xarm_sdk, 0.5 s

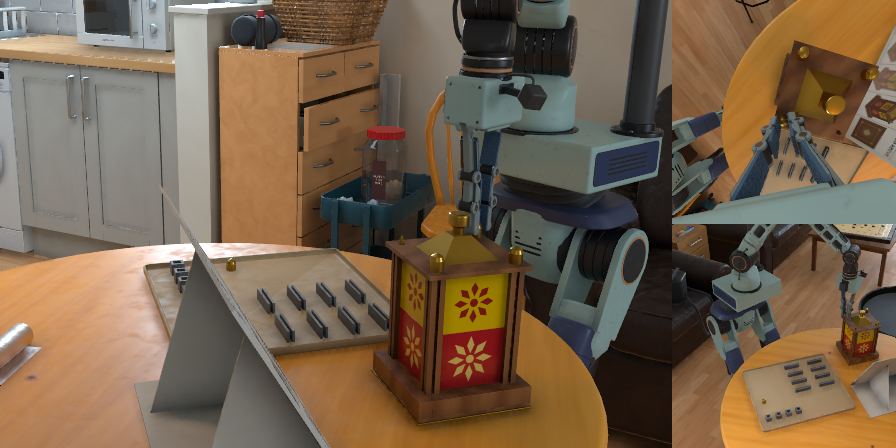R 468 238 218, 1 0 -100, 99 15 1, 16. Base. Camera 1332 952 535, -63 -72 -29, -76 65 2
arm.set_servo_cartesian([467.7, 238.1, 217.7, 179.6, 0.1, 98.4])
arm.set_gripper_position(96)
base.move(0.0, 0.0, 0.0)

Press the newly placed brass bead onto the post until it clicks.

arm.set_servo_cartesian([467.1, 237.7, 218.4, 179.8, 0.5, 98.4])
arm.set_gripper_position(188)
base.move(-0.1, -0.1, 0.0)
